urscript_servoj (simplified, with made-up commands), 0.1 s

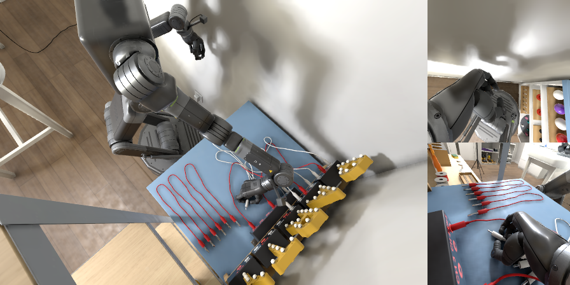R joints 35 13 54 50 -57 -106 159, 265 -584 -3, -16 -40 -90, -93 38 0, 9, tips 18 30 106, 18 65 108, 6 43 74, -10 40 66, -22 39 59. L joints -16 12 -18 141 5 -100 89, 261 114 110, 3 -64 -77, -54 -66 53, 8, tips 18 -31 106, 18 -63 108, 7 -44 74, -10 -41 66, -21 -39 60. Torso joints 362. Base. Camera 77 -608 940, 13 33 -94, 95 -30 3
right: servoj([0.6043, 0.2303, 0.9384, 0.8723, -0.9984, -1.8472, 2.7790])
right: rq_move(230)
right: set_thumb([0.018, 0.030, 0.106])
right: set_index([0.018, 0.065, 0.108])
right: set_middle([0.006, 0.043, 0.074])
right: set_ring([-0.010, 0.040, 0.066])
right: set_little([-0.022, 0.039, 0.059])
left: servoj([-0.2736, 0.2100, -0.3142, 2.4530, 0.0837, -1.7460, 1.5476])
left: rq_move(235)
left: set_thumb([0.018, -0.031, 0.106])
left: set_index([0.018, -0.063, 0.108])
left: set_middle([0.007, -0.044, 0.074])
left: set_ring([-0.010, -0.041, 0.066])
left: set_little([-0.021, -0.039, 0.060])
set_torso([0.362])
set_base([0.000, 0.000, 0.0000])

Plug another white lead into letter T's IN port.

right: servoj([0.6048, 0.2322, 0.9500, 0.8665, -1.0060, -1.8372, 2.7768])
right: rq_move(250)
right: set_thumb([0.018, 0.035, 0.106])
right: set_index([0.019, 0.060, 0.108])
right: set_middle([0.006, 0.044, 0.074])
right: set_little([-0.021, 0.039, 0.059])
left: servoj([-0.2729, 0.2096, -0.3146, 2.4533, 0.0834, -1.7469, 1.5477])
left: rq_move(234)
left: set_index([0.018, -0.064, 0.108])
left: set_middle([0.007, -0.043, 0.074])
left: set_ring([-0.010, -0.040, 0.065])
set_base([0.000, 0.000, 0.0005])
